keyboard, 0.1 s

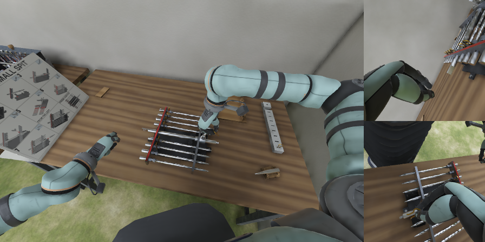R 123 427 300, 49 86 13, -81 51 -29, 0, tips 12 33 104, 17 45 105, 3 44 105. L -236 477 278, 0 78 62, -44 56 -70, 3, tips 13 -32 105, 18 -47 105, 3 -47 105. Base. Camera 614, 2 78 63, 100 -2 0

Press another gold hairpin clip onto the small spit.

R> a23 s4 i1 e4 j3
